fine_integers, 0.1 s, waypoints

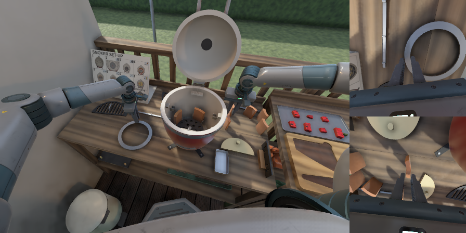R 573 -403 113, 11 -5 -99, 43 90 0, 19. L 666 130 43, 0 1 -100, -99 16 0, 20. Base. Head -9 52. Camera 130 -14 718, 60 -10 -79, -16 -99 0
57279,-40277,11332,6598,29482,-382,1900,66611,12951,4288,-20375,23836,48,1981,0,0,0,-1643,9066

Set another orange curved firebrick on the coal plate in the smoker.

57348,-40252,11046,6597,29478,-380,1900,66597,12975,4264,-20421,23832,-104,1981,-15,-38,-1,-1625,9065
